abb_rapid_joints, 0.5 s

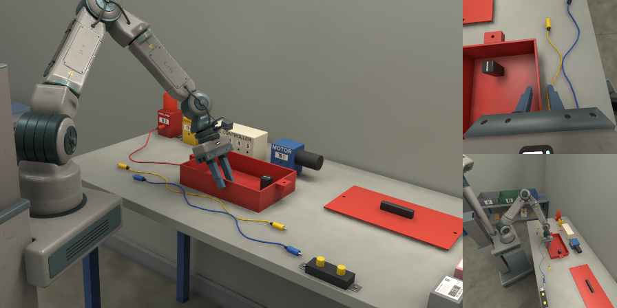R joints -14 45 -52 121 13 22 67, 408 -304 857, -13 -48 -87, -96 26 0, 31. Torso joints 489. Base. Camera -873 -803 1470, 87 33 -36, 37 -93 5
MoveAbsJ [-14.1,44.8,-52.3,121.1,12.8,21.6,67.1], vmax, fine, tool0;
g_MoveTo 30.9;
Set_torso [489.4];
Set_base [0.0,0.0,0.0];

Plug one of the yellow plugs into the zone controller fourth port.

MoveAbsJ [-10.8,38.8,-56.7,119.8,8.9,25.2,61.8], vmax, fine, tool0;
Set_base [0.1,0.0,0.0];
